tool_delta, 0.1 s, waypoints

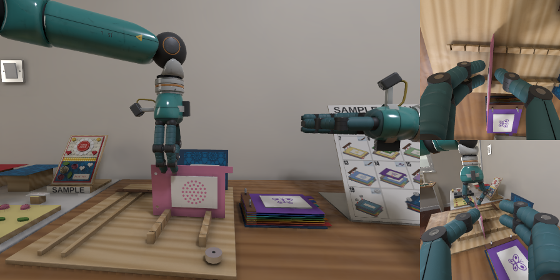R 192 -1 393, -92 0 39, 39 0 92, 26, tips 0 -22 146, 12 21 147, -12 21 147. L -83 86 436, 0 100 0, 11 0 99, 13, tips 0 15 146, 12 -15 146, -12 -14 147. Base. Head 36 4. Camera 213, 0 8 100, 100 0 0

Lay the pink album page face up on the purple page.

R500500500500501500501t500500500i500500500m500500500 L500500500499500498491t500495500i500505500m500505500 B500500500 E498501
